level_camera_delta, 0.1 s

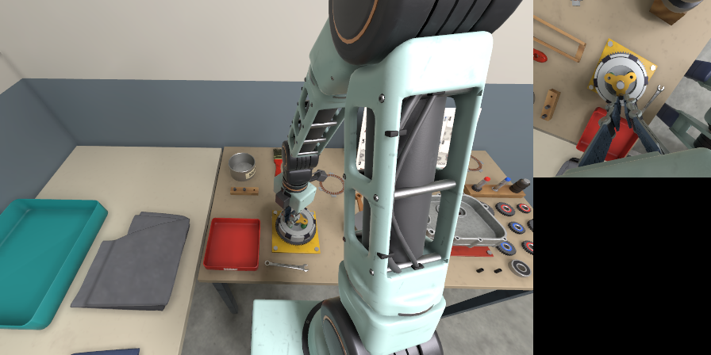R 70 631 354, 0 100 0, 66 0 -75, 9. Base. Camera 753, 0 77 63, 100 0 0

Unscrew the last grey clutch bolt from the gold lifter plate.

R503500499500446500498 B500500500
